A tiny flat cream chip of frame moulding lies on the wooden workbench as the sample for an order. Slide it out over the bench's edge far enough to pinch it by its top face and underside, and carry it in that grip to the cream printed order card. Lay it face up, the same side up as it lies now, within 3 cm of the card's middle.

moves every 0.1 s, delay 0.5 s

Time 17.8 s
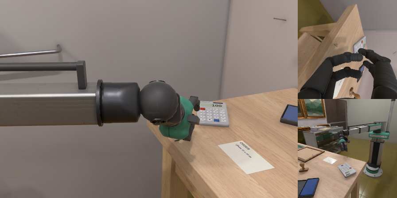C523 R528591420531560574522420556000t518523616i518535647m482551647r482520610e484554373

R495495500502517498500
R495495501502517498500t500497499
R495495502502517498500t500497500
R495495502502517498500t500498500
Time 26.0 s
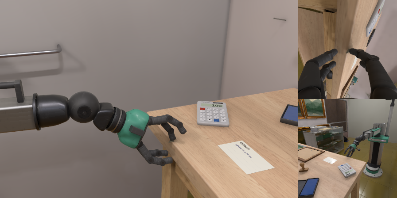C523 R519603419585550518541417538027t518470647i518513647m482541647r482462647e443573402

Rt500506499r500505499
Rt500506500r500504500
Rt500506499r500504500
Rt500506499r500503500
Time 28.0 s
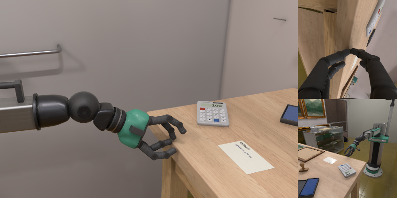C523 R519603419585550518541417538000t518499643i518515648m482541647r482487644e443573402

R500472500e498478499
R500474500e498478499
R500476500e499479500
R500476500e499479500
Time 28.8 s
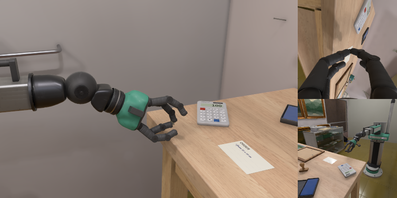C523 R520588419586548518539416538000t518499643i518515648m482541647r482487644e443558402

hold
hold
hold
hold
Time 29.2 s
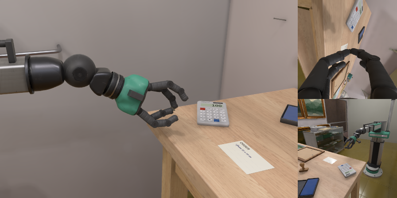C523 R519579419586549518540416538000t518499643i518515648m482541647r482487644e443551402

R506502498499501501500
R512504496497502502500
R519507493496504503500
R524508491495505504500
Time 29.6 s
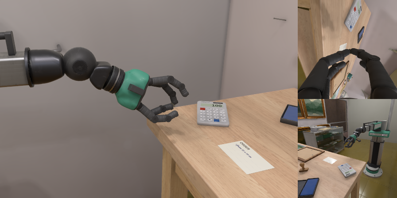C523 R519578419585550518541417538000t518499643i518515648m482541647r482487644e443547402

R532511489493506506500
R537514487492508508500
R539515487492509509500
R538515487492509510500
R538516487492509511500
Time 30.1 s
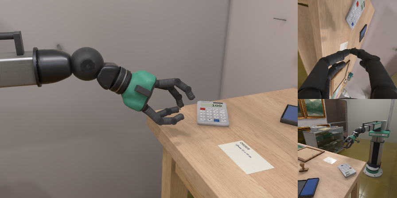C523 R524579417584553513544420540000t518499643i518515648m482541647r482487644e448547403

R537516488493509512500
R534516489494509514500
R529516490495509514500
R522514493497508512500
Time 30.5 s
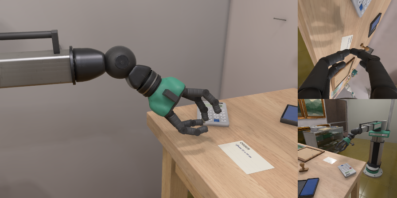C523 R542586410577564495559432543000t518499643i518515648m482541647r482487644e473547408

R514511496498506510500
R507507498499505508500
R504506499500504506500
R502505500501502505500
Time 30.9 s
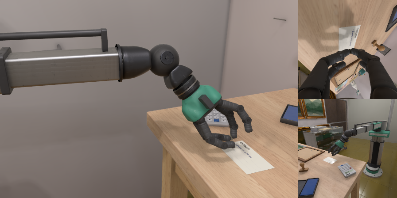C523 R555593405564575481574447540000t518499643i518515648m482541647r482487644e492547411

R501505499502500504500
R500504499502500503500
R500502500502500502500
hold
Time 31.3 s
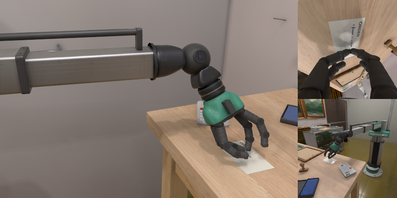C523 R562598403549583472586461534000t518499643i518515648m482541647r482488644e507547414

hold
hold
hold
hold
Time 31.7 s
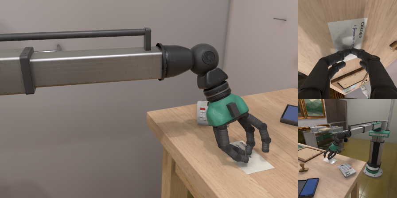C523 R562600402543586473588466531000t518499643i518515648m482541647r482488644e511547413

hold
Rt500501500i500502500r500505499
Rt499500500
Rt500500499i500502500
Rt500500499i500502500r500505499
Ri500502499r500505498
Rt500500501i500503500
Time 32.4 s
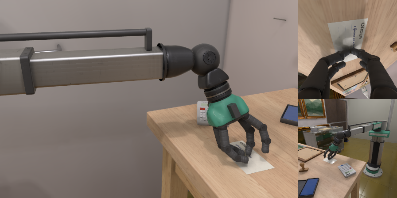C523 R562600403543587474589466531000t518499643i518515648m482541647r482488644e512547413

Rr500505498
Ri500502500
Ri500501499r500504499
Ri500501499
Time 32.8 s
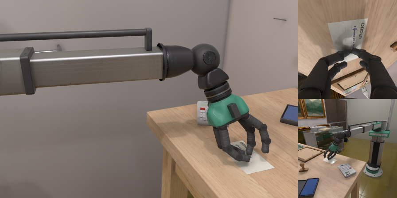C523 R562600403543587474589466531003t518499642i518518648m482541647r482494643e512547413

Ri500500499
hold
hold
R499500501
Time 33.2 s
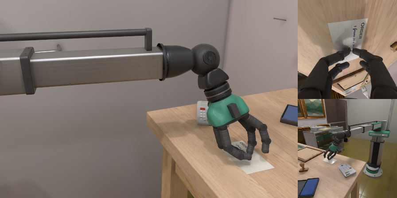C523 R562600403543587474589466531006t518499643i518521648m482541647r482499641e512547413

R498499501
R497499501499500500500
R496500501
R496500500
R495500499
R495500498
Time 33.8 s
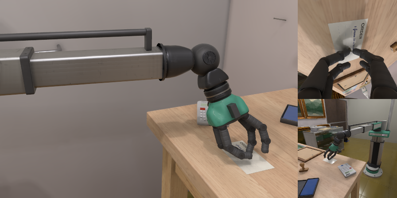C523 R562600403542587474589466531006t518499643i518521647m482541647r482501641e511547413

R495499498
R495499498500500499500
R494498499499500498500
R495497499498500497500
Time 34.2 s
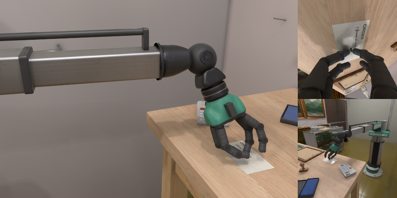C523 R560600403543586473589466532006t518499643i518521647m482541647r482501641e509547413

R496496499498500497500
R497497500499500498500
hold
R500500500
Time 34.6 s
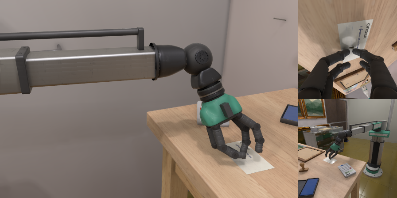C523 R558600402544586473588465532006t518499643i518521647m482541647r482501641e506547413

hold
R499499500500500499500t500484503i500499500m500480500r500479506
R495496499503503494500t500472503i500508500m500487499r500471506
R491492497506506489500t500467502i500516500m500499499r500466505
